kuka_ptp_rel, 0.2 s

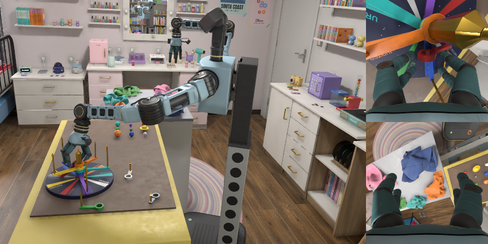R joints 15 130 -8 102 -51 91 94, 354 -442 371, 0 0 -100, 0 100 0, 112, tips 19 -66 131, 19 66 131, -19 66 131, -19 -66 131. L joints 67 56 -76 69 -117 77 68, 558 478 69, 13 26 -96, 58 76 29, 45, tips 18 31 131, 19 -30 131, -19 -31 131, -19 31 131. Torso joints 726. Base. Camera -134 1639 766, 18 -92 -36, -98 -22 5

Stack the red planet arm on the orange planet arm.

L: PTP_REL {A1 -0.04, A2 0.01, A3 -0.01, A4 0.12, A5 -0.03, A6 0.00, A7 0.13}
L: GRIP(35.8)
L: SET_thumb({thumb_x 0.0, thumb_y -5.2, thumb_z 0.0})
L: SET_index({index_x 0.0, index_y 5.4, index_z 0.0})
L: SET_middle({middle_x 0.0, middle_y 5.4, middle_z 0.0})
L: SET_ring({ring_x 0.0, ring_y -5.4, ring_z 0.0})
